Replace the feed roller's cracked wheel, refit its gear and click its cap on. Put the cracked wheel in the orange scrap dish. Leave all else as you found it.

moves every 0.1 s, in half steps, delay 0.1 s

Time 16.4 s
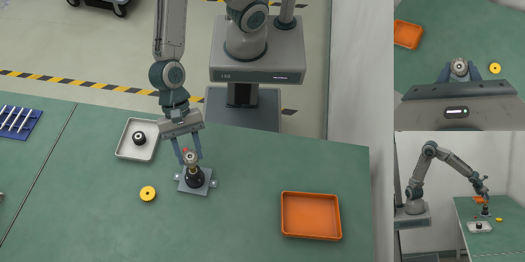C557 R483691344518580442404500470041e487597451

R529452490500496498500e530486506
R554462480500492500500
R580486471500490500500
R597504464498488500500
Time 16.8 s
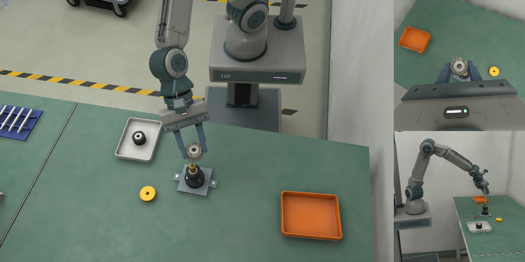C557 R488681342520580443405500468041e494594452

R603520463498488500500
R603526463500488500500
R601530463500490500500
R599534465500490500500
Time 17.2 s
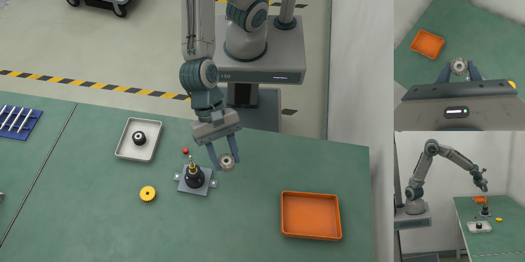C557 R509684334524579444408500460041e498595444

R598538467500488500500e514522445
R597540464500488500500
R597542464500488500500
R597546466500490500500
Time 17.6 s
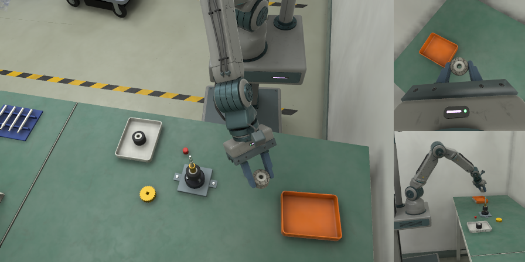C557 R530692326529580447412500453041e502600432

R592550468500490500500
R588554468498488500500
R584560470498488498500
R574564473500490498500
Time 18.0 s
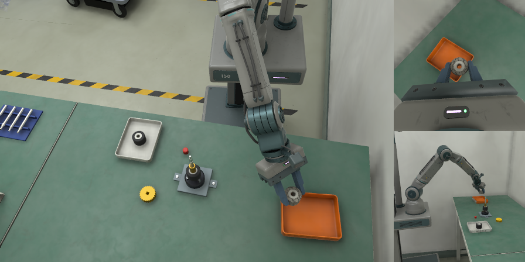C557 R550702319533580449416500445041e509606419

R551556483500492500500
R527542492
R508520499498498500500
hold
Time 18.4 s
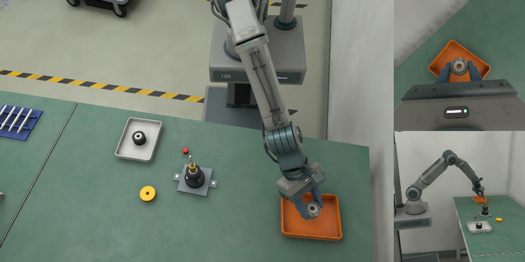C557 R561714315536579451420500440041e514615409

R500500500
hold
R500502500
R498512500
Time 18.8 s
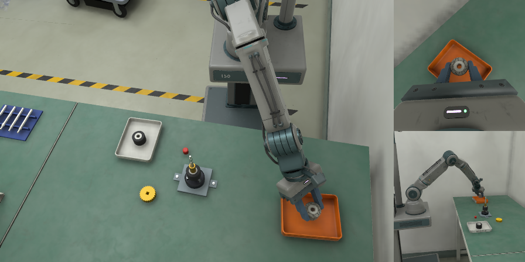C557 R561715315536579451420500440041e513615409

R498526502
R498536502
R500536502
R500530500
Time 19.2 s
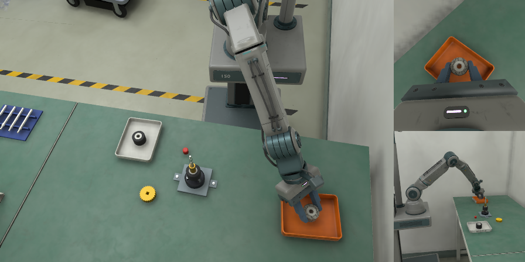C557 R561720315536579451420500440041e513618407

R500522500502500500517
R500512500
R500504500500500500500
hold
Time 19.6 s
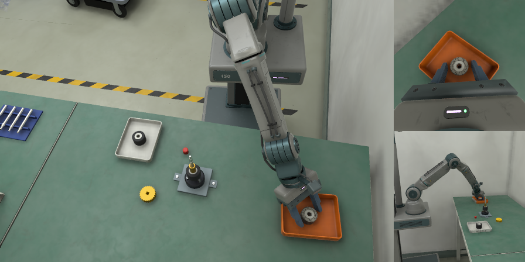C557 R561725315536580452420500440058e512620404

R500494502
R500478502
R496456502
R483432509500504500500
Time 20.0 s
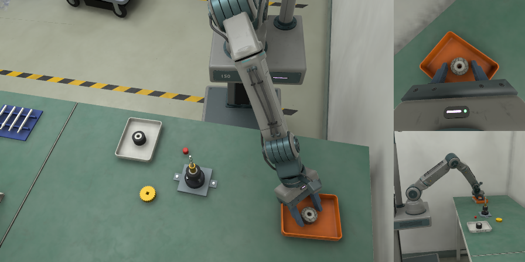C557 R561723315536579451420500440058e512619405

R465418520500508500500e490446553
R444420532500510500500e476444564
R425432541502512500500e467448570
R417444546502512500500e465452572
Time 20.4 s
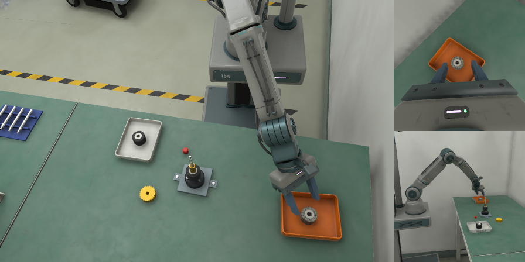C557 R554708319534579450417500444058e511609416

R413450548500512500500
R410456550500512500500
R408462552502512500500
R406466552502510500500
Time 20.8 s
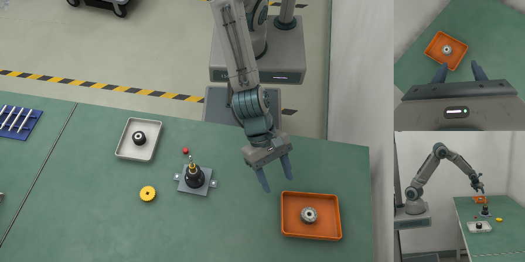C557 R536697329529579447412500452058e504600431

R406470552500510500500
R404474552500512500500
R404476554502512500500e482482565
R404478554502512500500e484486563
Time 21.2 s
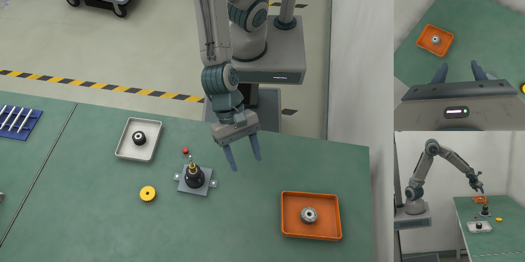C557 R516690340525580445409500460058e499594446

R404482554500512500500e486488559
R404486554500512500500e490490553
R402490553502512500500e491492547
R400492553502512500500
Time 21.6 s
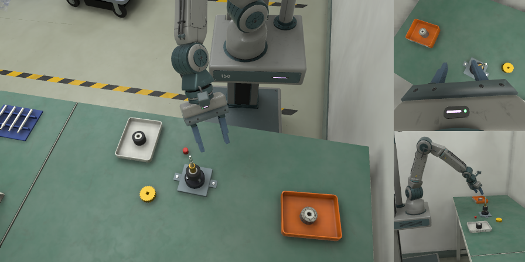C557 R496686352520580443405501468058e496591459

R402496553500512502500
R402500555500512500500
R402506555500512500500
R402512555502512500500e472510530
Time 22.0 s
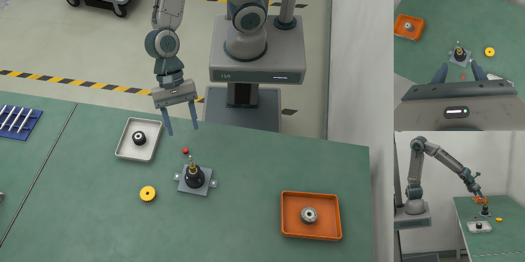C557 R475685364514580442403500476058e494591468

R404520554502512500500
R404528552500512500500
R406538550500512502500
R415552548500512502500
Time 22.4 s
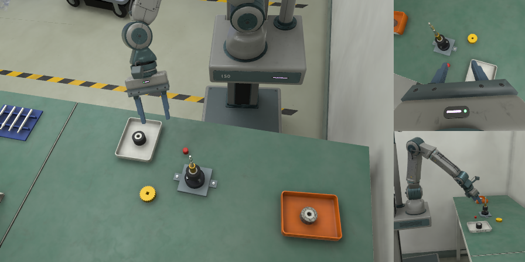C557 R455689376510580441401501485058e487593474

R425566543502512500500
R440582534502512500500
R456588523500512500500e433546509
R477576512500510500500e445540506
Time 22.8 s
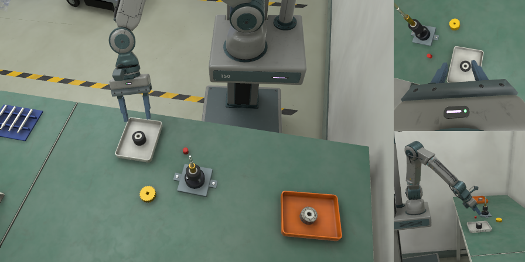C557 R439703385504581441400501493058e475600477

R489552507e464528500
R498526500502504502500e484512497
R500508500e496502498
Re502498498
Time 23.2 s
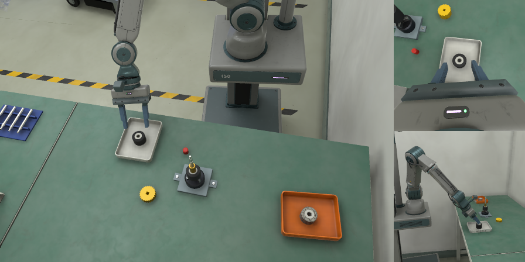C557 R436715387501581441400500498058e467607478

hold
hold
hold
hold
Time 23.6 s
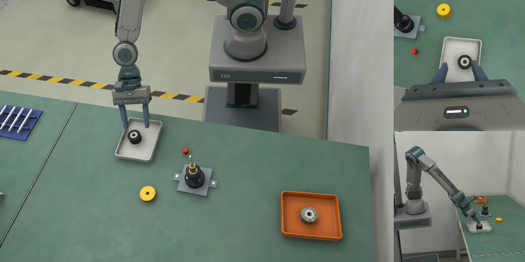C557 R436715387501581442400500499058e467606477

R498498500
R492494501
R486490503
R484498505
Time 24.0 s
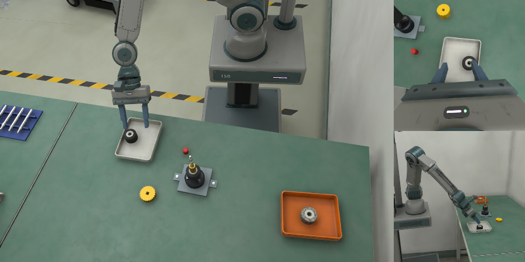C557 R435714387501581442400500499058e467606477

R486508505
R490508501
hold
R500500500
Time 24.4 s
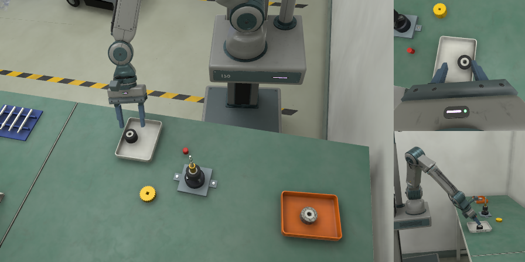C557 R432715388501581442400500499058e466607478

hold
R500500500500498500500
R500500498500492500500
R498500496500486500500
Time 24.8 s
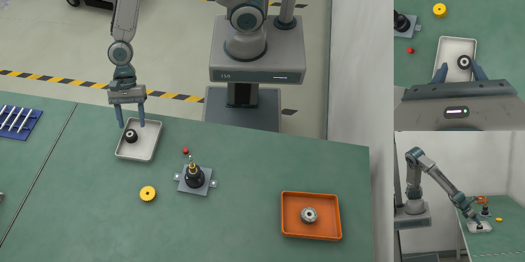C557 R432715388501581442400500498058e466607478

R498500496500478500500
R498500494498470500500
R498500494498464500500
R496500494500462500500
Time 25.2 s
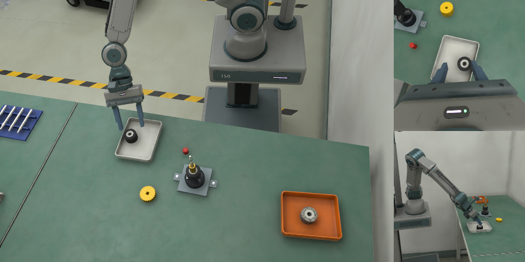C557 R432715387510581442401500483058e462610478

R497498492500462500500
R497500492500464500500
R496500494500464500500
R498502494500462500500
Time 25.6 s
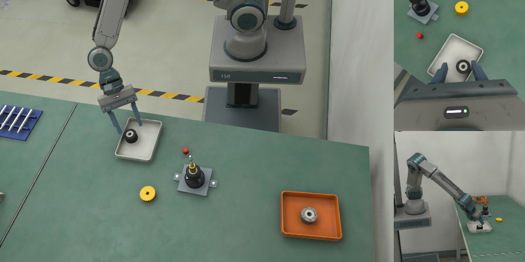C557 R431715385525581447410500457058e457616476

R496502496500462500500
R496504496500464500500
R496504496500464500500e475538482
R498506498500462500500
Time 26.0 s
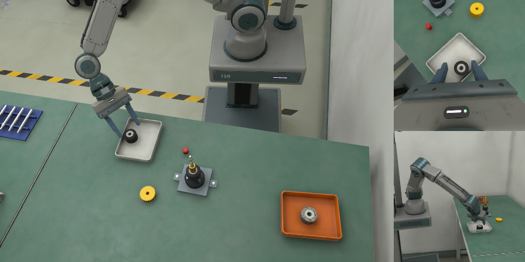C557 R430715384539581456425500434058e452623472

R498508500500464500500
R500512500500466500500
R502520500500474500500
R502528500500484500500
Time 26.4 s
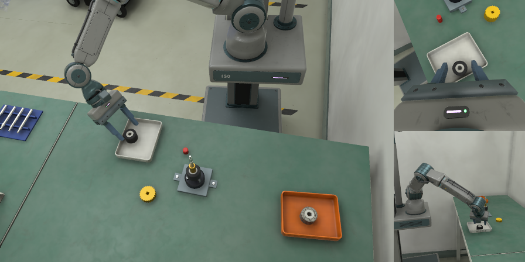C557 R430717384549581468445500417058e448630467

R502534502500492500500
R500536500
R500524500
hold
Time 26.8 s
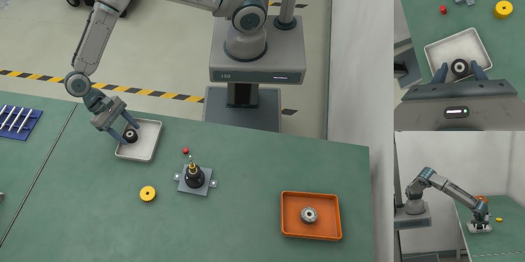C557 R430724384552581472452500412058e445635465

R500500500
R498500500500500500460
R500500500500500500460
R500500500500500500460
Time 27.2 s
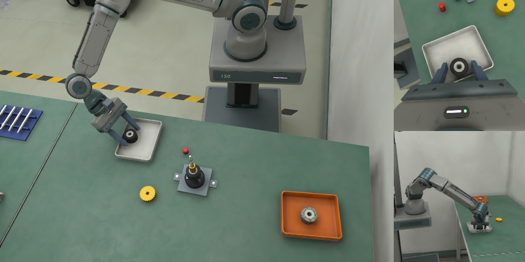C557 R430725384552581472452500413053e445636465

R500498500500500500490
R500496500500500500490
R502480500500500500490
R502462498500502500500
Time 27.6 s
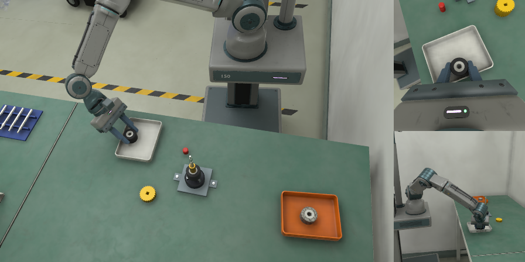C557 R430725384552581472452500413040e445636465

R511436491500508500500e519462513
R523418484500516500500e529446518
R540416471500524500500
R555424458500528500500
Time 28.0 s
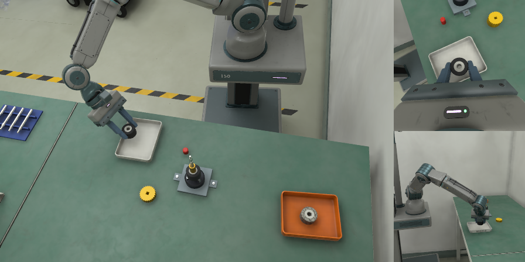C557 R432713382550581469446500416040e449628467

R568434448500528500500
R572440447500530500500
R574446445500530498500
R576450445500528498500e557450490
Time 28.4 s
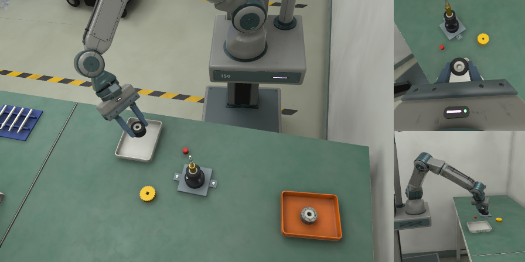C557 R445698372542581459430500429040e461613466

R578454443500528500500e559454486
R578458443500530500500e563454482
R580462441500530500500e568456477
R580466443500528500500e568462475
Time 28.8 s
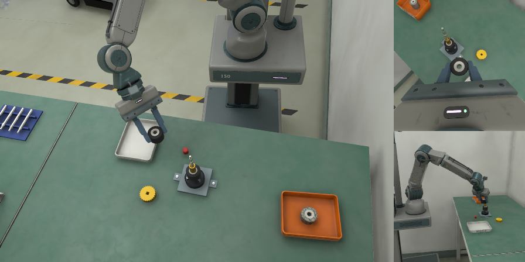C557 R461688360532581451416500445040e473603463

R580472443500528500500e566468470
R576480445500526500500
R557498458500522500500
R536510472500516500500
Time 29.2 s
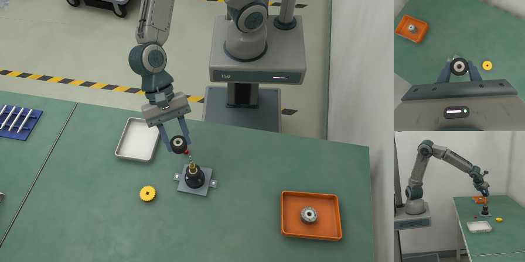C557 R478682348522581446407500464040e487596456

R517510489
hold
R500500500
hold
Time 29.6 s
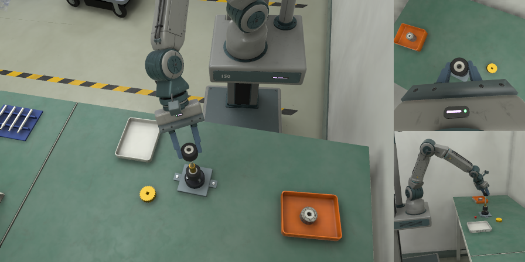C557 R483684344518581444404500470040e491595453

hold
R498506500
R498514502
R498526502
